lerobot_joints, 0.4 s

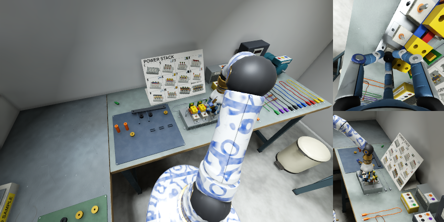R joints 30 29 -1 97 1 54 -37, 474 -239 91, 0 1 -100, 99 10 0, 22, tips 0 -19 146, 16 9 147, -17 9 147. Torso joints 522. Base. Camera 16 135 690, 64 -13 -76, -20 -98 0
{"j1.pos": 29.9, "j2.pos": 29.3, "j3.pos": -0.6, "j4.pos": 97.0, "j5.pos": 1.0, "j6.pos": 54.0, "j7.pos": -36.9, "grip.pos": 16, "thumb_x.pos": 0.0, "thumb_y.pos": -19.4, "thumb_z.pos": 146.4, "index_x.pos": 16.0, "index_y.pos": 9.4, "index_z.pos": 147.0, "middle_x.pos": -16.9, "middle_y.pos": 9.4, "middle_z.pos": 146.5, "t1.pos": 522.5, "forward.pos": 0.0, "left.pos": 0.0, "turn_left.pos": 0.0}

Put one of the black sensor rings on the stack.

{"j1.pos": 30.0, "j2.pos": 28.8, "j3.pos": -0.6, "j4.pos": 96.8, "j5.pos": 1.0, "j6.pos": 54.7, "j7.pos": -37.1, "grip.pos": 16, "thumb_x.pos": 0.0, "thumb_y.pos": -18.7, "thumb_z.pos": 146.4, "index_x.pos": 15.7, "index_y.pos": 8.5, "index_z.pos": 146.6, "middle_x.pos": -16.7, "middle_y.pos": 8.9, "middle_z.pos": 146.3, "t1.pos": 522.5, "forward.pos": -0.1, "left.pos": 0.0, "turn_left.pos": 0.0}
